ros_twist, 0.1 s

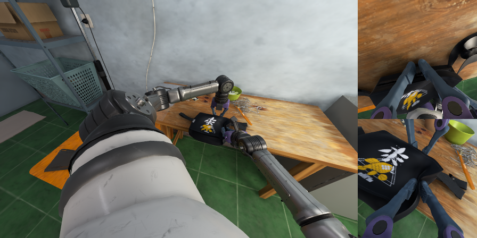R 487 341 24, 31 78 -54, 93 -37 0, 5. L 512 437 28, 5 -6 -100, 68 -73 8, 7. Camera 77 74 505, 32 65 -69, 90 -45 0

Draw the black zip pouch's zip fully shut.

right_twist: {linear: {x: -0.007, y: 0.007, z: 0.002}, angular: {x: 0.00, y: 0.00, z: 0.00}}
right_gripper: {position: 0.007}
left_twist: {linear: {x: 0.099, y: -0.099, z: 0.004}, angular: {x: -0.09, y: -0.10, z: -0.09}}
left_gripper: {position: 0.000}
